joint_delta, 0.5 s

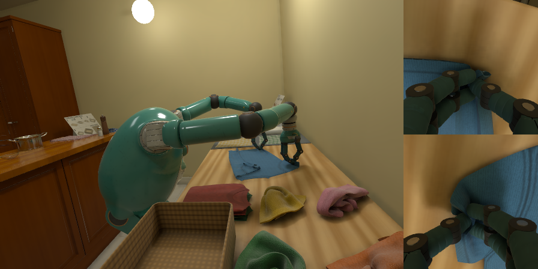R joints 118 41 -73 64 89 -91 -136, 646 -86 805, 3 0 -100, -100 -7 -3, 0, tips 0 -8 145, 12 3 146, -12 4 146. L joints 127 68 -97 91 -77 76 44, 583 223 799, 2 -1 -100, 100 -5 2, 0, tips 0 7 145, 12 -3 146, -12 -1 146. Torso joints 320. Base. Camera 256 -1035 1156, 0 98 -18, 99 -2 -12

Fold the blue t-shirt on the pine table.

R513567515667474499641500t500530480i500477487m500476486 L513540501577454468549500t500470480i500523487m500523486
